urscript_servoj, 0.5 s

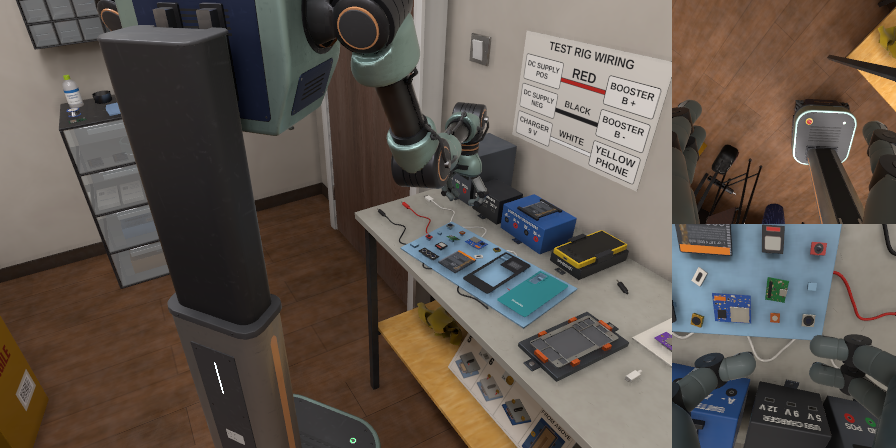R joints 18 8 73 7 -92 -71, 516 -298 106, 0 0 -100, 35 94 -1, 39, tips 0 -29 129, 12 26 130, -12 26 130. L joints 26 11 88 11 -114 89, 540 308 251, 0 0 -100, 0 -100 0, 126, tips 0 75 145, 12 -74 147, -12 -74 147. Torso joints 905. Base. Camera -626 -538 775, 74 41 -54, 45 -89 -6
servoj([0.3173, 0.1352, 1.2826, 0.1240, -1.6015, -1.2473]) # right
rq_move(177) # right
set_thumb([0.000, -0.029, 0.129]) # right
set_index([0.012, 0.026, 0.130]) # right
set_middle([-0.012, 0.026, 0.130]) # right
servoj([0.4605, 0.1936, 1.5274, 0.1904, -1.9880, 1.5618]) # left
rq_move(0) # left
set_thumb([0.000, 0.075, 0.145]) # left
set_index([0.012, -0.074, 0.147]) # left
set_middle([-0.012, -0.074, 0.147]) # left
set_torso([0.905])
set_base([0.000, 0.000, 0.0000])

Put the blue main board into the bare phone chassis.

servoj([0.2631, 0.2153, 1.1783, 0.2093, -1.4413, -1.1968]) # right
rq_move(180) # right
set_thumb([0.000, -0.027, 0.129]) # right
set_index([0.012, 0.026, 0.131]) # right
set_middle([-0.012, 0.026, 0.131]) # right
set_base([0.000, 0.000, 0.0004])
